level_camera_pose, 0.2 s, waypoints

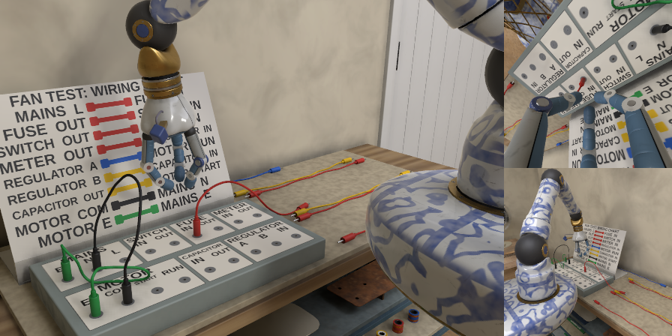R -121 296 774, 10 99 9, -87 5 49, 18, tips 0 -18 145, 16 10 146, -10 9 143. Base. Camera 461, 0 34 94, 100 0 0
R470574444510599509413505549018t500500500i500500500m500500500 B500500500

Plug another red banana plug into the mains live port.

R477569450511599509413505550025t500497501i502500501m493502503 B500500499
